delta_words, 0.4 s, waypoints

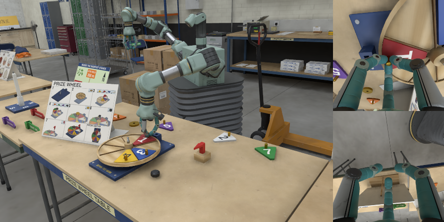R -283 274 2119, 0 100 0, 13 0 -99, 30, tips 0 -23 147, 20 12 147, -20 12 147. L -116 529 1139, -7 99 8, -30 5 -95, 5, tips 0 11 145, 9 -5 145, -9 -5 145. Base. Camera 1404, -2 35 94, 100 6 0

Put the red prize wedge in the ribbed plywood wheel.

R right 0 open 1t500500500i500500500m500500500 L up 6 open 7t500504500i503498500m497498500 B500500500
